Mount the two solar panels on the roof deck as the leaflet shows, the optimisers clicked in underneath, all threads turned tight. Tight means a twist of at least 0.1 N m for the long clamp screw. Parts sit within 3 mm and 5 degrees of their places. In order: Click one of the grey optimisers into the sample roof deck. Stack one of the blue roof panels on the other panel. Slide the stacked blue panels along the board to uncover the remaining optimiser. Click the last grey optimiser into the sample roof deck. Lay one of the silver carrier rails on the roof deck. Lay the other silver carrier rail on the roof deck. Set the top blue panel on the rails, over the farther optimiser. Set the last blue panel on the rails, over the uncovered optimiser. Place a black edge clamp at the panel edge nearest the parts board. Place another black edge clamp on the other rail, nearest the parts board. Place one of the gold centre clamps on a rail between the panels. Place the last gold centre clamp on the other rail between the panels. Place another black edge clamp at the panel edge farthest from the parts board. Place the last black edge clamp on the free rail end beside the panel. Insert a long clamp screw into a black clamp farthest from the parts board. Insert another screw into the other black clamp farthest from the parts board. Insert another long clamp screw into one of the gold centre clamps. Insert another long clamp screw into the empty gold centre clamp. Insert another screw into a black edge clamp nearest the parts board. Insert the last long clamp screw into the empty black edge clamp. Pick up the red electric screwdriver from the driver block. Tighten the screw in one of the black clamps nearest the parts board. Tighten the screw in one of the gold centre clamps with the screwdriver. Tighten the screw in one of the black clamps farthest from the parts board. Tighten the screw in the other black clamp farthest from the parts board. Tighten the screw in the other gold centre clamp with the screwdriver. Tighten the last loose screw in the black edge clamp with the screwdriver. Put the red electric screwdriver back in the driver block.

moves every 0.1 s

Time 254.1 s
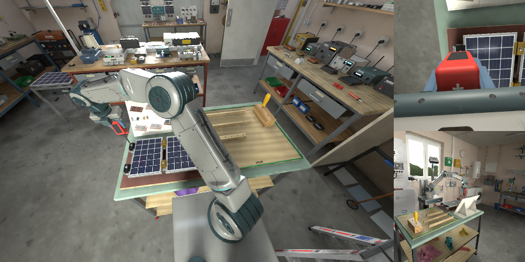C549 R402618360496598522599500517042e485542317

R501505499
R501505499
R500504500
R500505500
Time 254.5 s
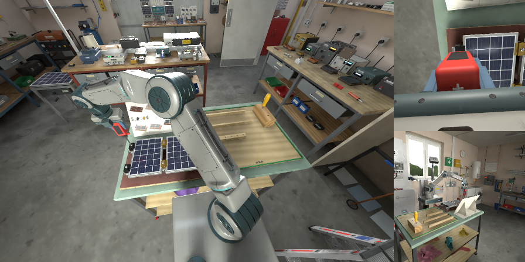C549 R402620360496597522599500517042e484543317

R500506500
R500509500
hold
R500509500
